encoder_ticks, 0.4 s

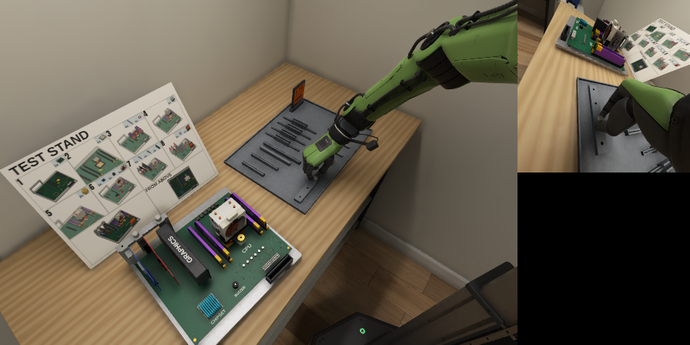R joints -50 45 48 39 49, 16 -553 29, 0 0 -100, 100 -8 0, 1, tips 15 34 124, 16 57 125, 7 44 67, -10 41 59. Torso joints 919. Base. Camera 390 -117 730, -25 -57 -78, -91 41 0
1476,2560,2591,2487,2601,1,15,34,124,16,57,125,7,44,67,-10,41,59,919,0,0,2048

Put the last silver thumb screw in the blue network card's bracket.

1463,2569,2603,2494,2592,0,16,47,120,18,46,122,7,44,64,-10,42,57,919,0,0,2048
